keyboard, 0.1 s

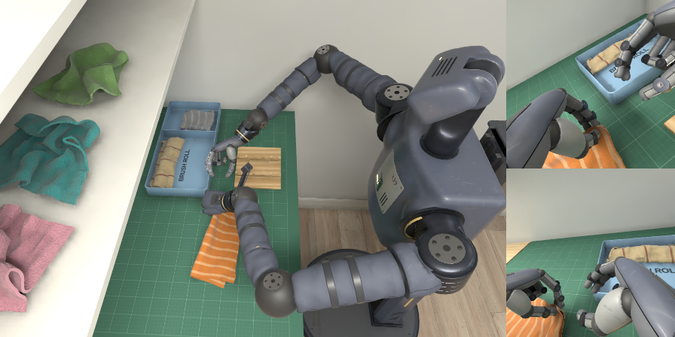R -109 947 744, -10 64 -76, -99 0 13, 33, tips 15 23 124, 24 71 125, 7 71 125, -10 40 66, -21 39 59. L -112 997 653, 4 95 31, 97 3 -23, 0, tips 16 -41 122, 23 -56 124, 6 -56 124, -10 -43 56, -22 -41 50. Base. Camera 1840, 0 78 63, 100 0 0

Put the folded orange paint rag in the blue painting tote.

R> x1 L> d1 r4 i1 x1 thumb 0 -2 -1 middle 0 2 -1
